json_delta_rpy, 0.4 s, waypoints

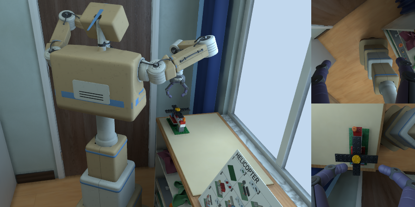R 320 -319 1100, 0 -1 -100, -53 85 -1, 58, tips 0 -37 137, 0 37 138. L 373 167 1182, 0 0 -100, 0 -100 0, 126, tips 0 75 146, 0 -74 147. Base. Camera -1194 -644 1857, 85 25 -46, 30 -95 3

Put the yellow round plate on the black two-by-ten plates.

{"right": {"position": {"x": -1.1, "y": 0.2, "z": 1.7}, "rotation": {"roll": 0.0, "pitch": 0.5, "yaw": 0.0}, "grip": 0.47, "thumb": {"thumb_x": 0.0, "thumb_y": -0.3, "thumb_z": 0.2}, "index": {"index_x": 0.0, "index_y": 0.9, "index_z": 0.7}}, "left": {"position": {"x": 0.7, "y": -0.2, "z": -0.2}, "rotation": {"roll": 0.0, "pitch": 0.1, "yaw": 0.0}}}
